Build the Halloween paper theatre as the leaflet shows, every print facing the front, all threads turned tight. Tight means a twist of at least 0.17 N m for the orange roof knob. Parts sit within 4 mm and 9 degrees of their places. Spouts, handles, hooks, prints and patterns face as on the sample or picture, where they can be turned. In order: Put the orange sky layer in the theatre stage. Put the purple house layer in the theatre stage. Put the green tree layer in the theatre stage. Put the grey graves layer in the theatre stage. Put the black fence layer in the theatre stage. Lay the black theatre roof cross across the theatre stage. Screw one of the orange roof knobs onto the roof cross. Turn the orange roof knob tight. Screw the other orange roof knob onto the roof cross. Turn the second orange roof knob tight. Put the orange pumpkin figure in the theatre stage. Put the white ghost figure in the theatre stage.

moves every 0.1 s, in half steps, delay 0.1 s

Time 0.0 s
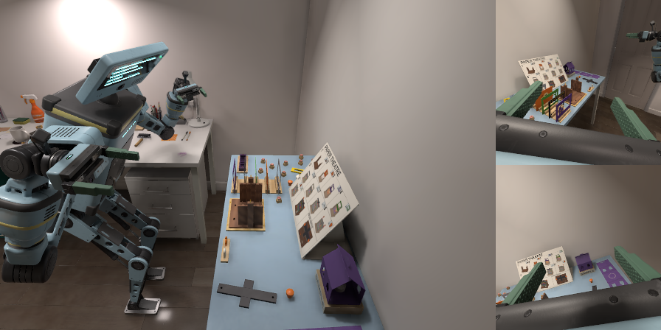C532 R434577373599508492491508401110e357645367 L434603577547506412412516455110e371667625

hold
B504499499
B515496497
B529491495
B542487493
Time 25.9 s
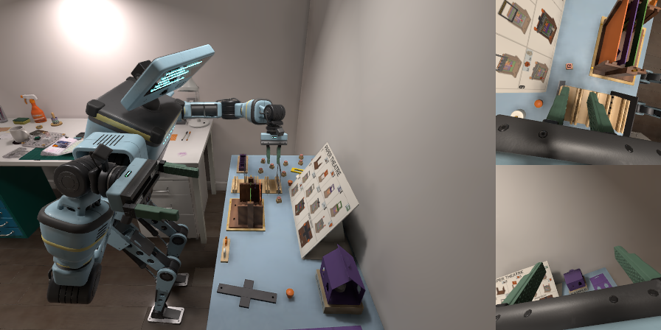C532 R471577355599508487486508401110e394645353 L530651503500594465400501502030e478617576

L543504560
L525514537500500500500
L511522517
L504518505
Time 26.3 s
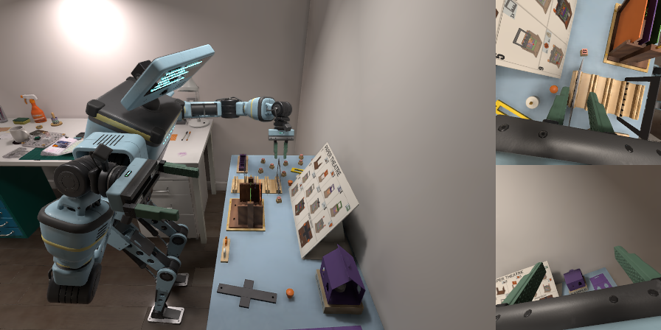C532 R471577355599508486486508401110e394645353 L537653514500593464400501503030e477617579

hold
hold
hold
L499510498499500503486
L499522498500500504500
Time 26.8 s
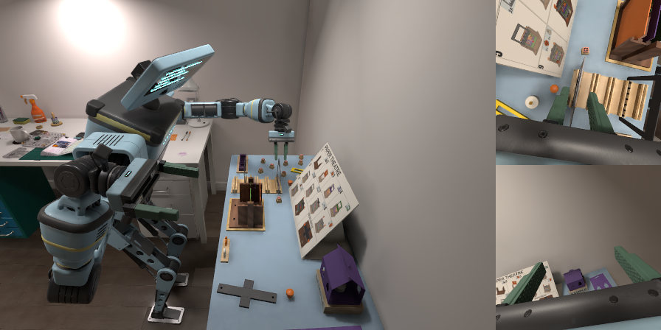C532 R471577355599508486486508401110e394645353 L538655514500593464400501502030e477618580

L499532498500500506500
L498536501
L498534501499498503500
L500526500
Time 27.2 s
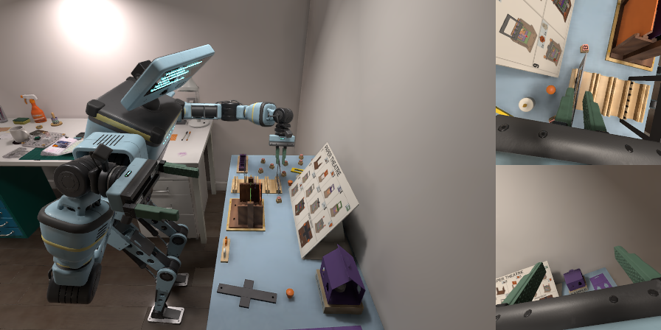C532 R471577355599508486486508401110e394645353 L537661514496593464400497503016e477621578

L500514500500500500500
hold
hold
L500500500500500500484
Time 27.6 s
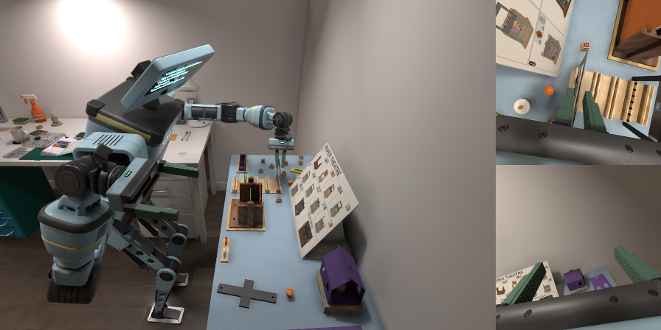C532 R471577355599508486486508401110e394645353 L537665514496593464400497502016e477622578

hold
hold
hold
hold
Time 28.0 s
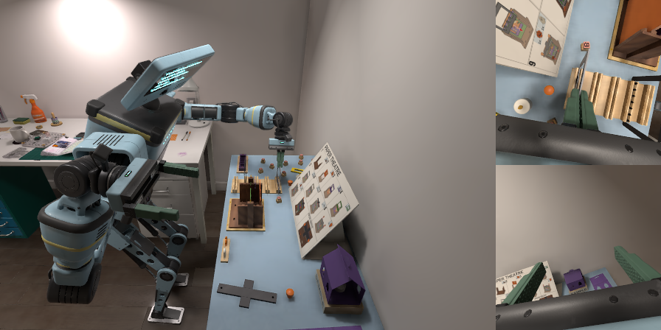C532 R471577355599508486486508401110e394645353 L537665514496593464400497502001e477622578

hold
L499482498
L498460494
L483436479
L469422460
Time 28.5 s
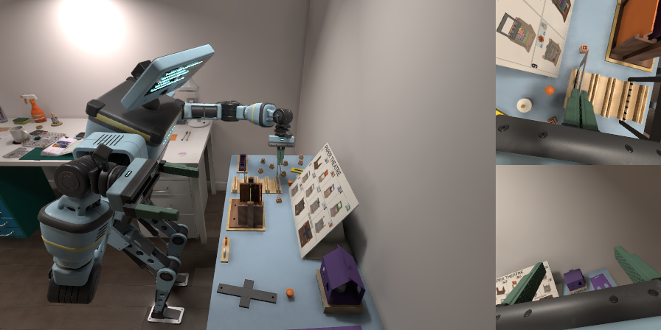C532 R471577355599508486486508401110e394645353 L537659513496593464400497502001e477621578

L459416450502500499500
L457416444501500497500
L454420443
L451424442
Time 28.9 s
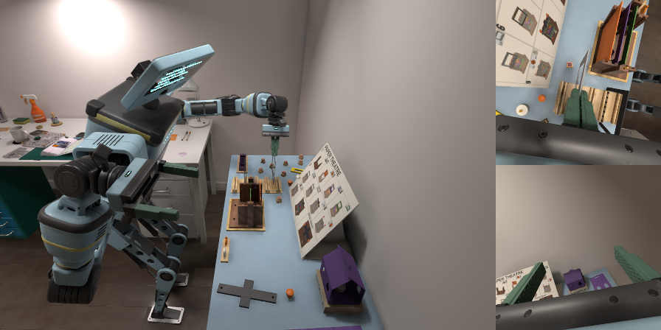C532 R471577355599508486486508401110e394645353 L528641501498593464400498502001e478613576

L447432435499500498500
L444442429
L440454425
L439466421499502498500
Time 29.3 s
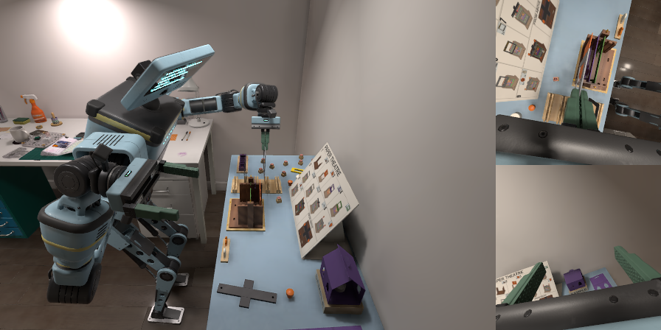C532 R471577355599508486486508401110e394645353 L516626487499593464400499501001e480605570

L435482418
L436500420
L448532434500500500500
L465558454
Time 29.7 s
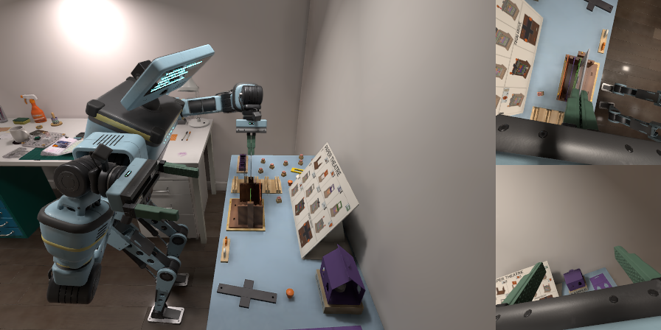C532 R471577355599508486486508401110e394645353 L502624469500593464400501502001e480602559

L482560475
L494546491e500518506
L498526501e500508506
hold
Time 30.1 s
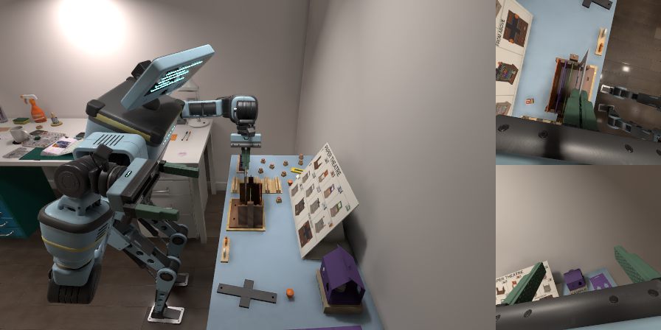C532 R471577355599508486486508401110e394645353 L498636464500593464400501502001e481607556

hold
hold
L502510499
L502522499
L502534499
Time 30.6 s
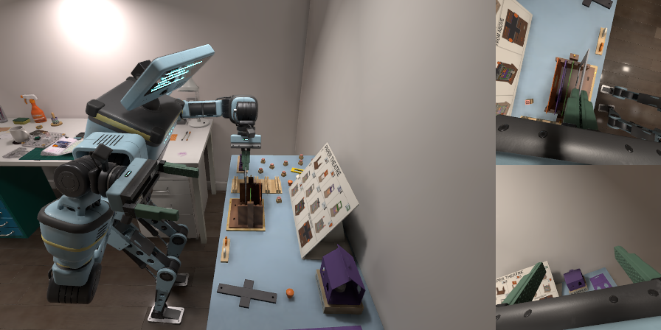C532 R471577355599508486486508401110e394645353 L498637464500593464400501502001e481608556

L502542499
L499564498
L500584500
L500582500
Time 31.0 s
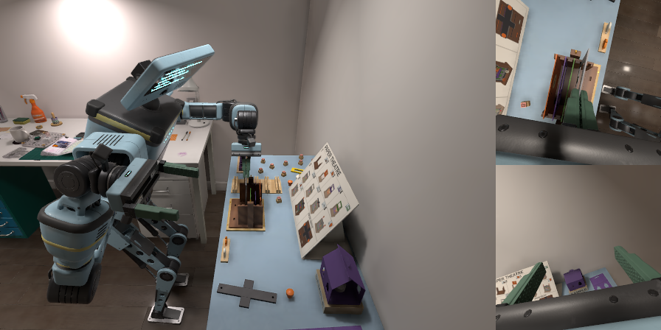C532 R471577355599508486486508401110e394645353 L498647464500593464400501503001e481613557

L500568500
L500542500499498498500
L500522500
L500508500500500500500
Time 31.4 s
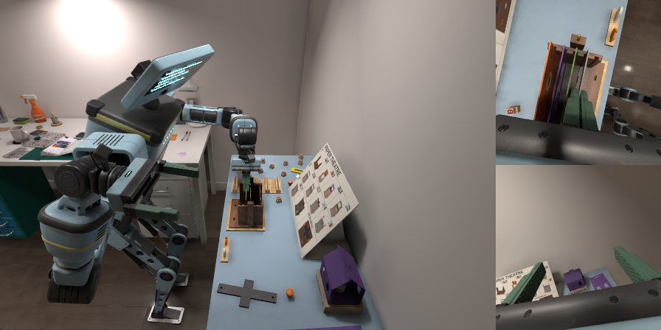C532 R471577355599508486486508401110e394645353 L499662464500593464400501502001e480621559

L500502500500500500512
hold
hold
hold
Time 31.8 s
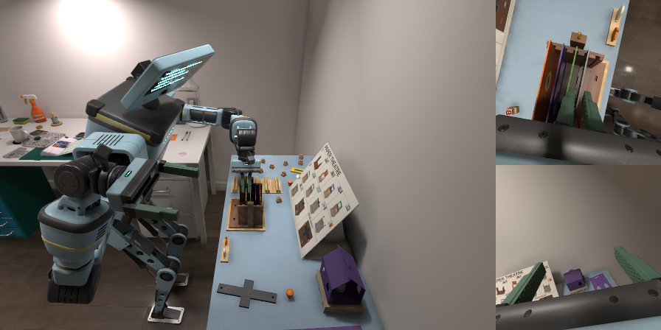C532 R471577355599508486486508401110e394645353 L498663464500593463400501502013e480622559

hold
hold
L501482502
L500462504
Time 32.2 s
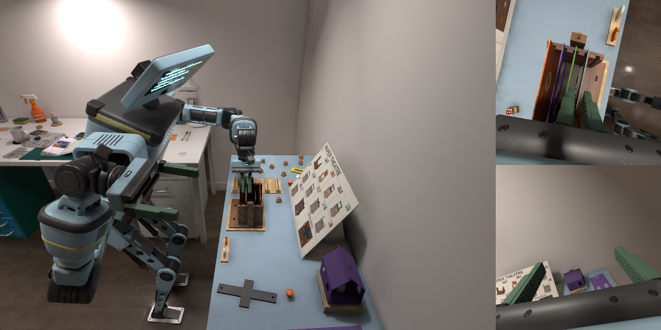C532 R471577355599508486486508401110e394645353 L498663464501593463400501502013e480622559

L500442522
L499434546503500501500
L497452574504500500500
L494478595504502500517
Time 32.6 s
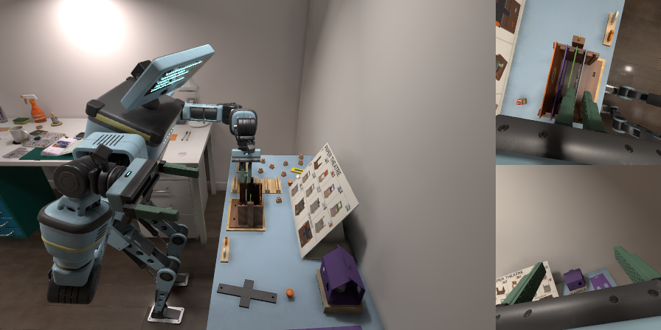C532 R471577355599508487486508401110e394645353 L498651469500593464400501502013e480616563

L494494605504502500500
L496498609504500500500
L496502609504500500500
L494504605505500502500
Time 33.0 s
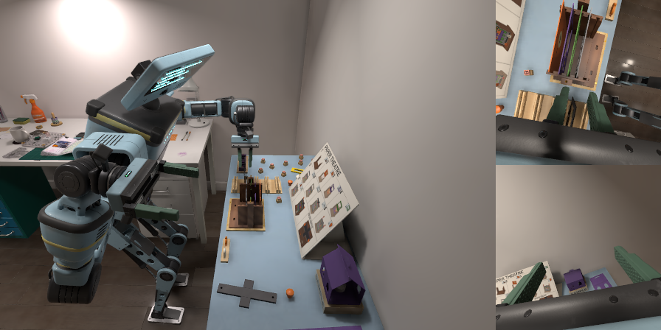C532 R471577355599508487486508401110e394645353 L497648491501594467400501502030e476616582

L494510595504500500500e463498575
L496518577504500500500
L499528546
L501534519
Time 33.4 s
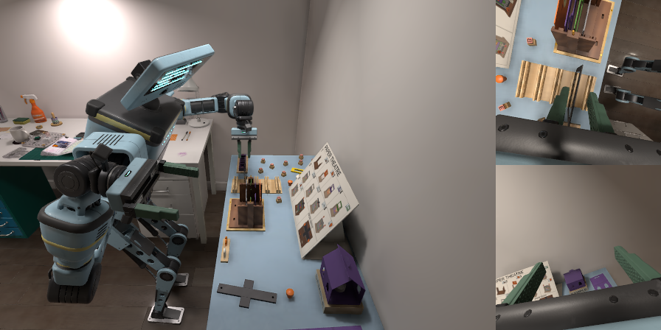C532 R471576355599508487486508401110e394645353 L496650512500595470400501502030e468616599

L500522504
hold
hold
hold
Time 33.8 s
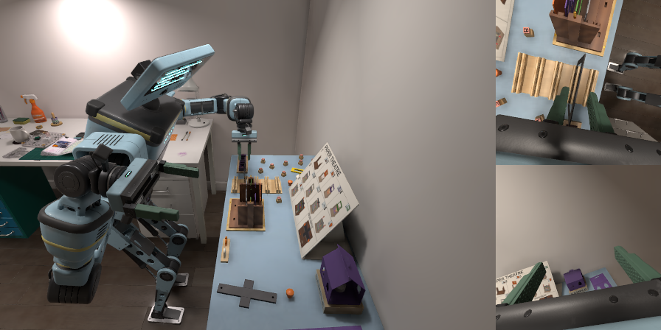C532 R471577355599508487486508401110e394645353 L496655515500595470400501502030e467618601

L502510499500500496486
L502522499500500494500
L499532498500500494500
L502536499500500494500
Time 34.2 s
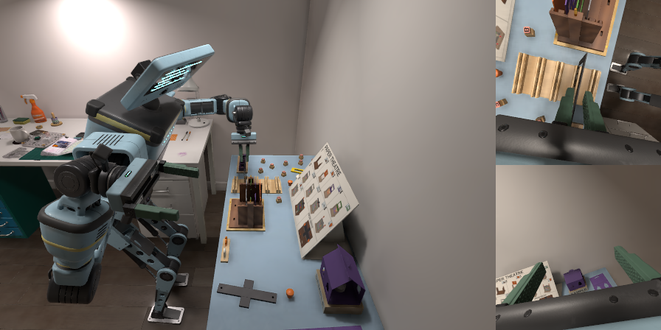C532 R471577355599508486486508401110e394645353 L496658515503595470400504502016e466620601

L502534499
L502526499
L500514500
hold
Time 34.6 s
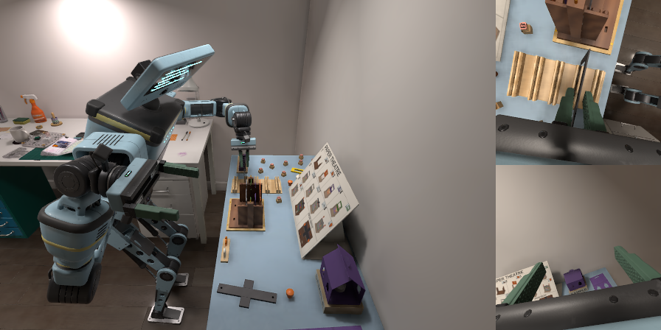C532 R471577355599508486486508401110e394645353 L497665514505595470400506502016e465623602

hold
L500500500500500500484
hold
hold
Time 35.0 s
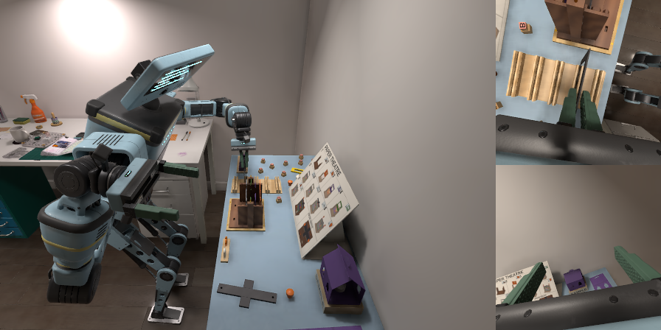C532 R471577355599508486486508401110e394645353 L497665514505595470400506502002e465623602

hold
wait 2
L500484500
L499462498
L498436490
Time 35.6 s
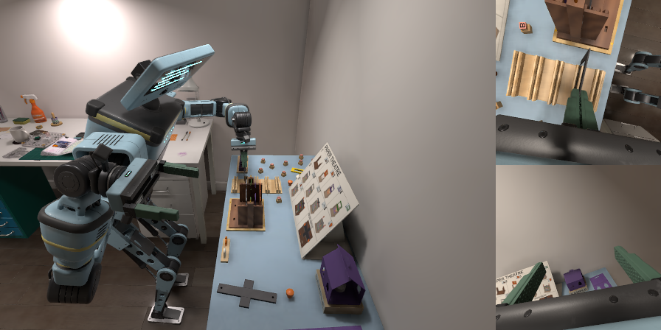C532 R471577355599508486486508401110e394645353 L497664514505595470400506502001e465623602

L496414480501500502500
L496404474e524446469
L498402467501500502500e526442462
L498410456501500502500e528448450
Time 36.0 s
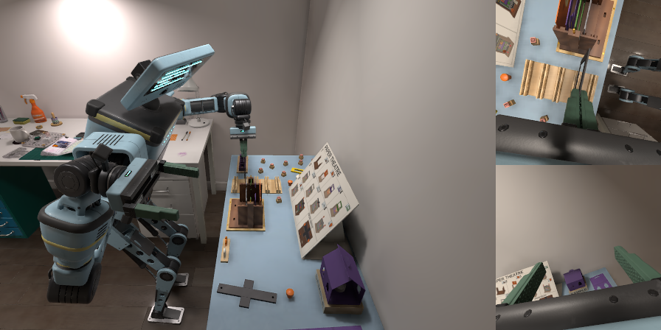C532 R471577355599508486486508401110e394645353 L496646511504595470400505502001e469614598

L497416443e528448440
L496430429499500503500
L497446415500500504500
L497466405
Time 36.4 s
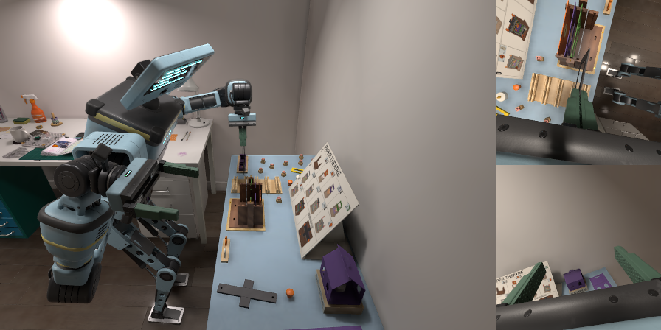C532 R471576355599508486486508401110e394645353 L495628498503595470400504502001e475603585

L495482401501500502500
L495498399
L496512403498500501500
L496536424498500501500
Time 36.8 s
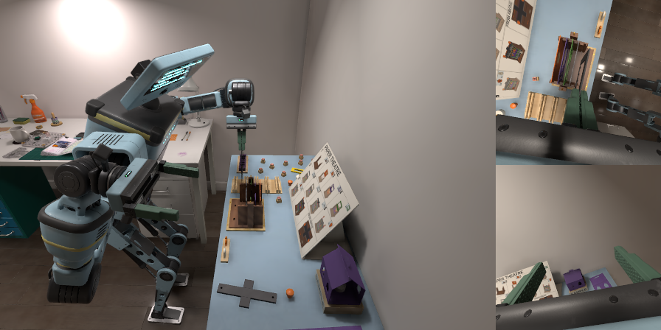C532 R471577355599508486486508401110e394645353 L494623474501596471400501502001e480597559

L498558447
L501558474
L500542494
L500524500
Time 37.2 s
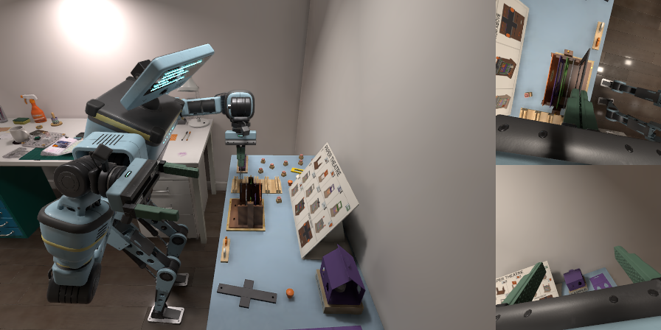C532 R471577355599508486486508401110e394645353 L494633464500596471400501502001e481602554

L500508500
hold
hold
L500510500
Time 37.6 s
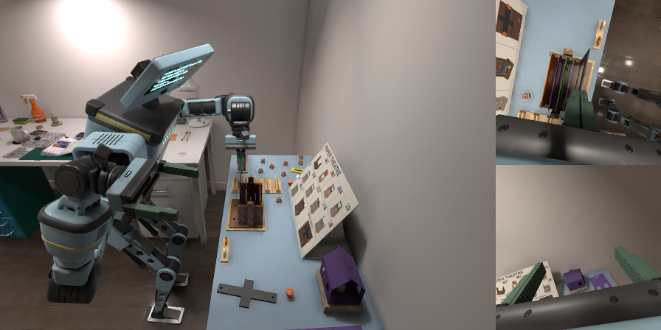C532 R471577355599508486486508401110e394645353 L494636464501595470400501502001e481604554

L498522501
L498534501
L500544500
L502564499
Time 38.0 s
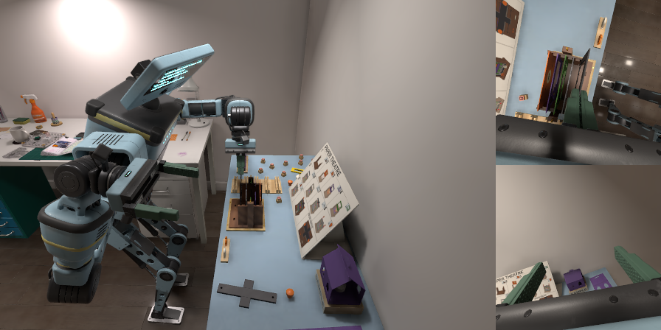C532 R471577355599508486486508401110e394645353 L493642464501595470400501502001e481606555

L500582500
L500580500
L500566500
L500542500
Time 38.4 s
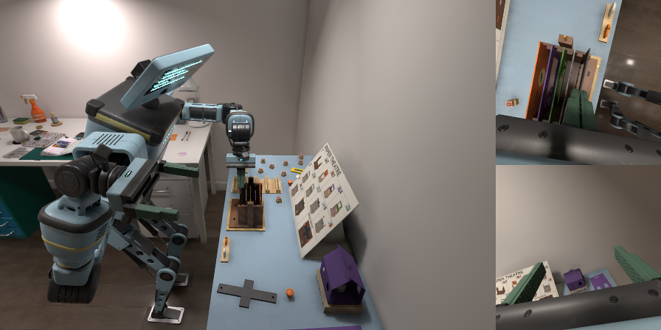C532 R471577355599508487486508401110e394645353 L494658464501595470400501502001e481615556

L500522500
hold
L500502500501498502512
hold
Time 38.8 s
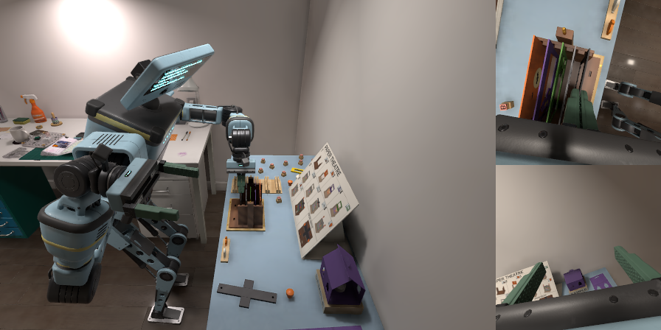C532 R471577355599508486486508401110e394645353 L494663464501596470400501502001e480618557

L500500500500500500500
hold
hold
hold
Re509502501
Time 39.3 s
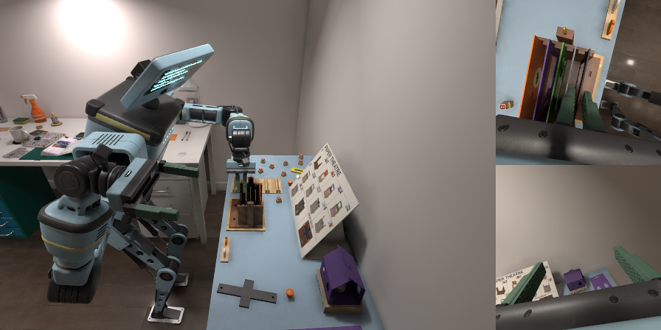C532 R471577355599508486486508401110e394645353 L494663464500596470400501502013e480618556

Re522508502
Re532510505
Re535510506
Re537508507
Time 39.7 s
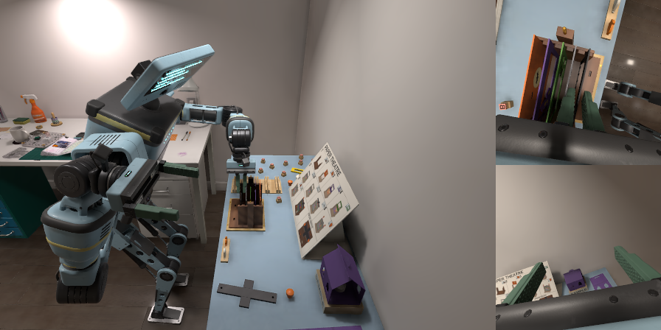C532 R471577355599508486486508401110e398646354 L494663464500596470400501502013e480619556

Re538508509
hold
hold
hold
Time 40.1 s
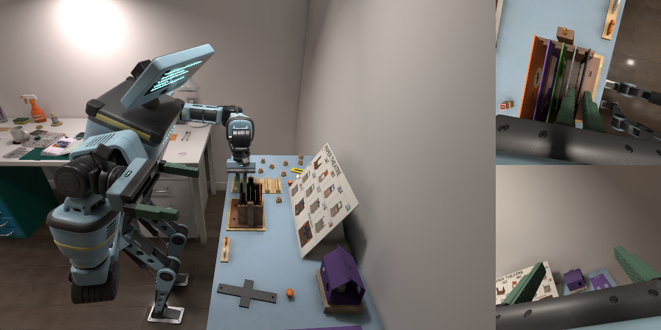C532 R471577355599508486486508401110e405648355 L494663464500596470400501502013e480618556

hold
R504516505501500502460 L500482500
R510538509500500504460 L500460504
R516564513501500514460 L500440522502498499500
R520586518503500525465e492532518 L500428543504494499531
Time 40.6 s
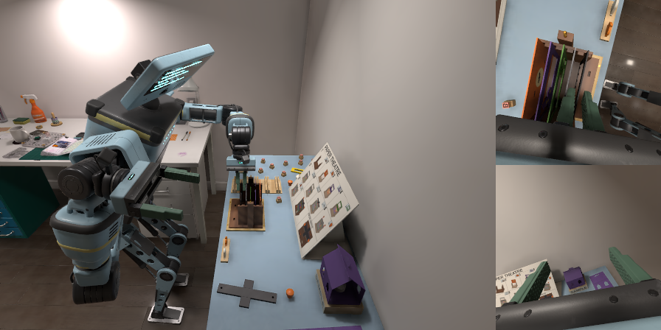C532 R472581356599510487486508401087e404651357 L494658464500595470400501502013e481616557

R520596522504500531500 L501434568505488496500
R520596522505500535500 L501450590507484495500
R520596522504500537500 L502464603509482494500e485468583
R519596521504500537500 L501476607509480496500e480472585
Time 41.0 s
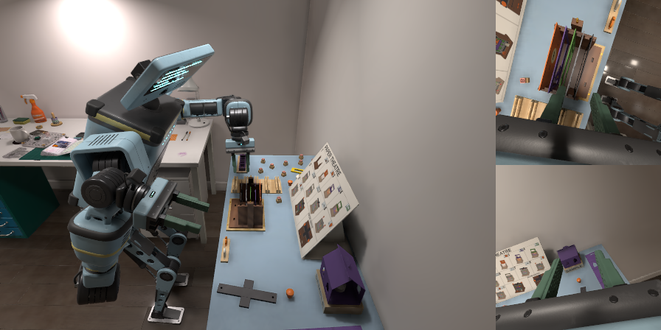C532 R476600360594531487484507402052e401656360 L494645478505596474400504493044e480608568

R519596521504500537500 L502488609509480494500
R519596521504500537500 L503496611509480494500
R517596521504500537500 L501498611509480494500
R515592522503500535500 L500500610508480493500
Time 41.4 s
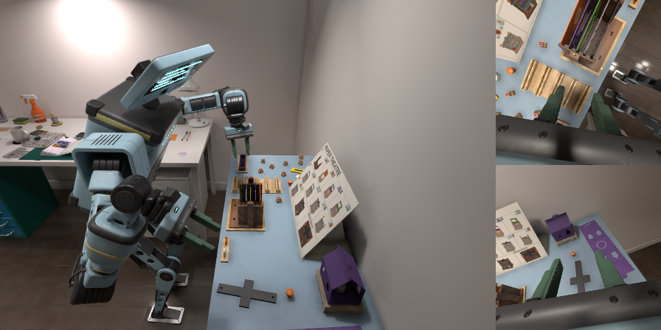C532 R481622365582556488482505402052e397656360 L494641503513597481403509479044e474604588

R514592520503500535500 L502500609508480493500
R514592520505500535500 L502500609506482493500
R514594520506500536500e503468481 L503500611506480493500e436498579
R514592520504500537500e504452473 L501500611506480493500e430498575
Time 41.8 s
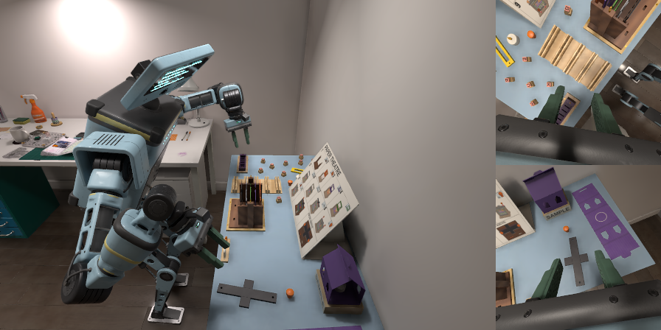C532 R484642369564577490481503402052e396653358 L494641527521597488408516465044e463605606

R514590520503500535500e516452474 L500500610505480491500e428502569
R514592520505500535500e528466485 L502500609505480491500e424504564
R514592520505498530500e535488497 L501500607506484493500e423504556
R514588520503498525500e533508507 L501500601504486494500
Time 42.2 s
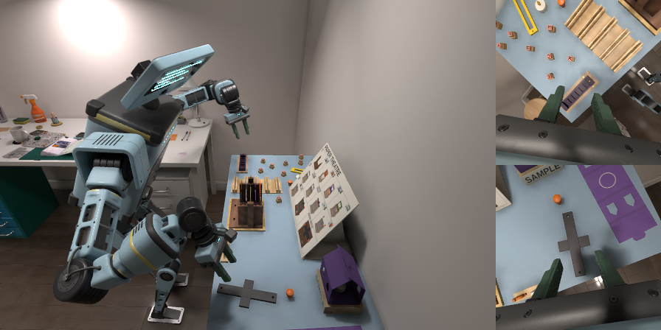C532 R488663374540591493481501402052e400644353 L495641552528596495415522452044e447605622

R510572515501500514500 L500500577503490497500
R505548507 L501498551501496497500
R501526502 L501500525
hold
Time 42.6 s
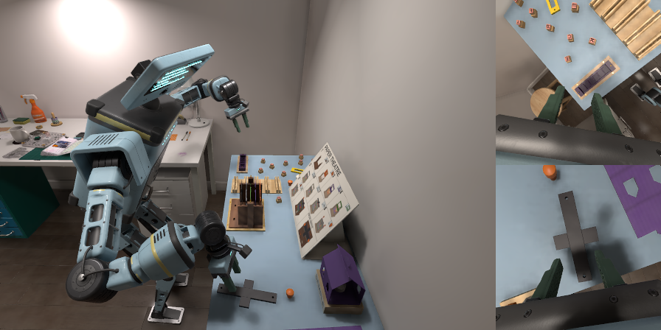C532 R490678377529596495481501402052e404647355 L495641569531595499420526446044e433606630

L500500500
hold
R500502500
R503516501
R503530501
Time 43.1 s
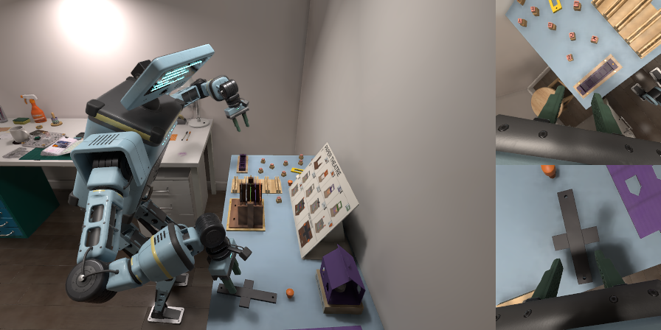C532 R490680377529596495481501402052e404647355 L495641570531595499420526446044e432606631

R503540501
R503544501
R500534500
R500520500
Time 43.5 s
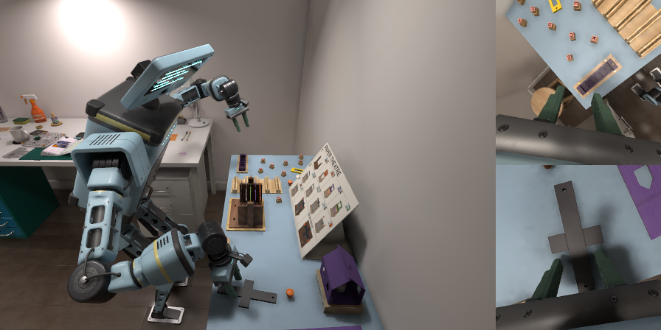C532 R491688378529596495481501402052e403650357 L495641570531595499420526446044e432606631

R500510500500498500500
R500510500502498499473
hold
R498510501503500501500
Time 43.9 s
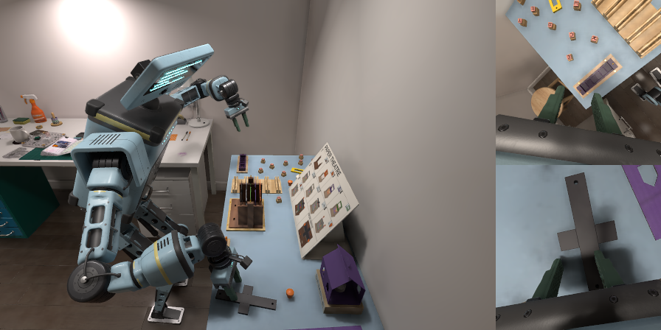C532 R491689377530595495481500402043e402651357 L495641570532595499420526446044e432606631

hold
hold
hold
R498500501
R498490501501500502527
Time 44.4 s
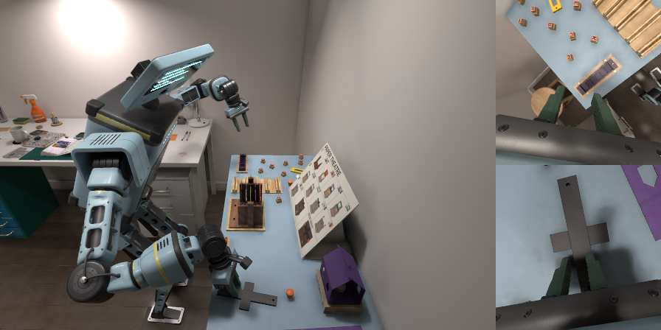C532 R491689377530595495481501402025e402651357 L495641570531595499420526446044e432606631

R501486497
R502488493
R501492491500502500500
R501492491
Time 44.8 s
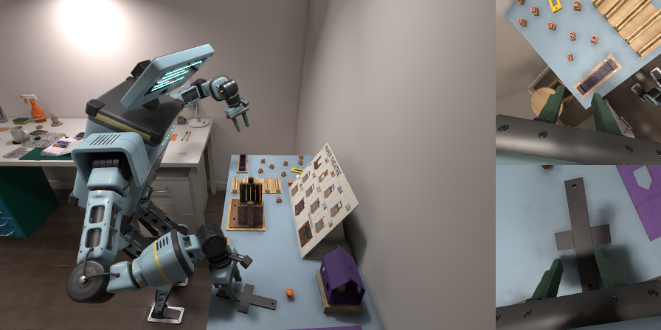C532 R491687376529595495481501402052e403649356 L495641570531595499420526446044e432606631

hold
R501498497
hold
hold
R499506496500504500500
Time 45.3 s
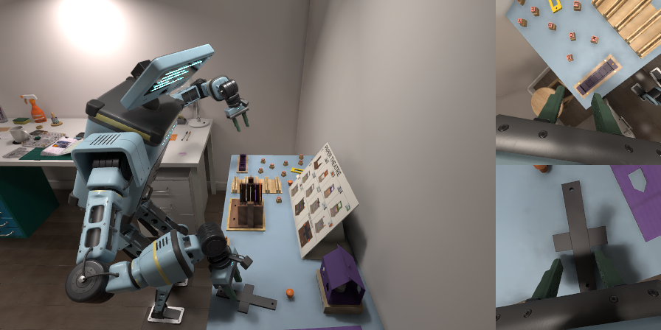C532 R491686375529595495481501402052e403649356 L495641570531595499420526446044e432606631

R496512491500508500500
R497516493500508500500
R499514496
R499512498
